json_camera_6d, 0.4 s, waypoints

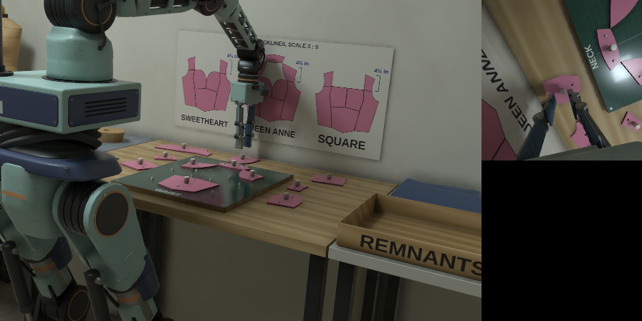R 9 -61 1798, -7 97 22, -62 13 -77, 30. Base. Camera 417, 7 -97 -23
{"arm": {"position": [0.009, -0.061, 1.798], "rotation": [0.780, 0.194, -0.594, -0.621, 0.131, -0.773], "gripper": 0.030}, "base": [0.000, 0.000, 0.000]}

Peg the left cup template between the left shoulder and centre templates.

{"arm": {"position": [0.006, -0.030, 1.803], "rotation": [0.778, 0.194, -0.597, -0.624, 0.136, -0.769], "gripper": 0.030}, "base": [0.000, 0.000, 0.000]}
